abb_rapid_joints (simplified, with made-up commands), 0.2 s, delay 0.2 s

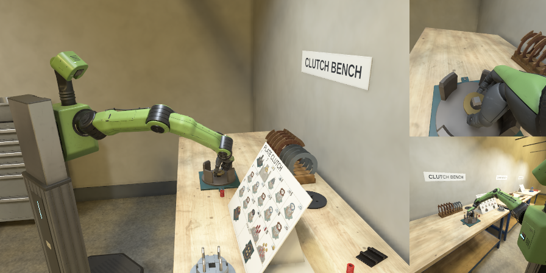R joints -46 108 64 51 114, 455 -532 48, -7 36 -93, 98 18 0, 32, tips 14 14 124, 15 78 125, 6 45 63, -10 43 56. Torso joints 630. Base. Camera -528 -1336 646, 71 63 -32, 66 -75 -5
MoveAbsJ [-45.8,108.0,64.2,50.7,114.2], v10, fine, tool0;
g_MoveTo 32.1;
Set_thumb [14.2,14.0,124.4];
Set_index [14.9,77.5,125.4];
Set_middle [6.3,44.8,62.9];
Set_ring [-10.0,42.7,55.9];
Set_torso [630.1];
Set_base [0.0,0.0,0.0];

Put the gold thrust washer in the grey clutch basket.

MoveAbsJ [-46.1,107.1,65.5,47.8,114.9], v60, fine, tool0;
g_MoveTo 17.1;
Set_thumb [15.0,32.1,121.5];
Set_index [16.8,59.5,122.4];
Set_middle [6.3,44.8,62.8];
Set_ring [-10.0,42.4,56.2];
